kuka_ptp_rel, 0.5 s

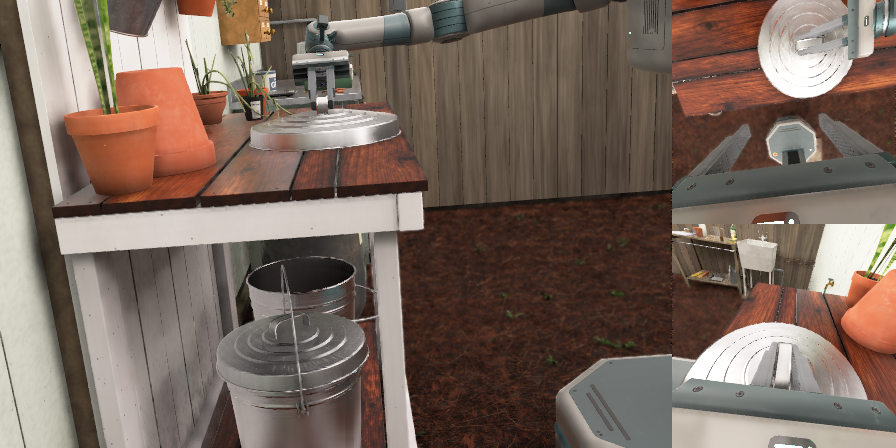R joints 79 27 -79 51 137 -70 -80, 786 -82 823, -1 87 -50, 100 1 0, 25. L joints 114 12 -92 79 113 -97 68, 617 -4 1010, 0 0 -100, 0 -100 0, 128. Torso joints 706. Camera 714 1503 976, 4 -96 -26, -100 -2 -8

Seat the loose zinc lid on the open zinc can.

R: PTP_REL {A1 2.00, A2 6.96, A3 -0.30, A4 11.56, A5 0.13, A6 2.22, A7 5.40}
R: GRIP(0.4)
L: PTP_REL {A1 0.16, A2 -0.01, A3 0.07, A4 0.10, A5 0.09, A6 -0.08, A7 0.14}
SET_torso({t1 -1.1})
